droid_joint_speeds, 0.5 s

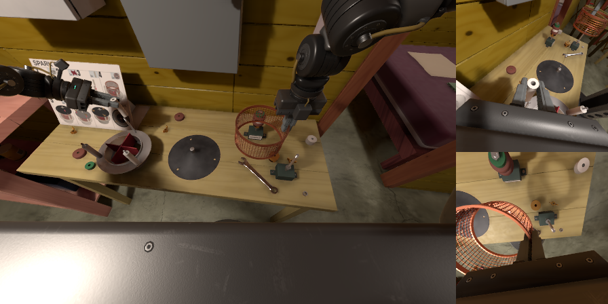R joints 123 27 -111 125 -69 21 6, 434 -180 257, 0 0 -100, 1 -100 0, 3. L joints 107 65 -125 77 -27 58 -125, 578 427 230, 23 -81 -53, -96 -27 0, 20. Torso joints 698. Base. Camera 119 0 619, 52 0 -85, 0 -100 0

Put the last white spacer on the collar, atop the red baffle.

[0.00, 0.00, 0.00, 0.00, 0.00, 0.00, 0.00, 1.00, 0.01, 0.04, -0.02, 0.03, -0.01, 0.00, -0.03, 0.85, 0.000, 0.000, 0.000, 0.000]
